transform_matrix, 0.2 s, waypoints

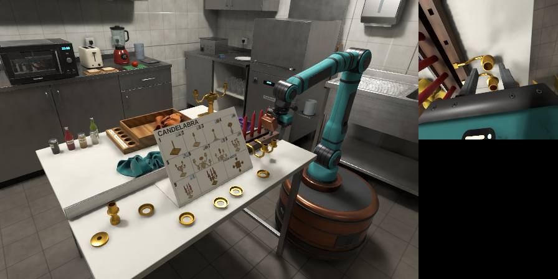R 250 490 123, 5 -1 -100, -97 22 -5, 46. Base. Camera -102 1548 663, 51 -72 -47, -81 -59 2
matrix: -0.223 -0.974 0.047 0.250 -0.975 0.223 -0.010 0.490 0.000 -0.048 -0.999 0.123; gripper: 0.046
base: 0.000 0.000 0.000

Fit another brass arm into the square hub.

matrix: -0.223 -0.974 0.047 0.252 -0.975 0.223 -0.010 0.490 0.000 -0.048 -0.999 0.114
